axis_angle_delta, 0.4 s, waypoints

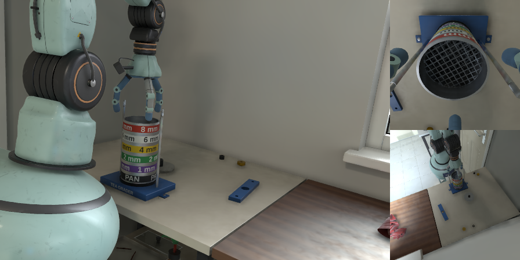R 245 13 971, 1 0 -100, 60 80 1, 116, tips 0 -66 147, 57 33 147, -57 33 147. Base. Camera -576 -576 1168, 87 44 -23, 47 -88 10

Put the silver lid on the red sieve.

position: 4.2 0.8 5.2; rotation: 0.06 0.05 -1.00 3.7; gripper: 11.7; thumb: 0.0 0.0 0.0; index: 0.0 0.0 -0.1; middle: 0.0 0.0 0.0
base: 0.0 0.0 0.0
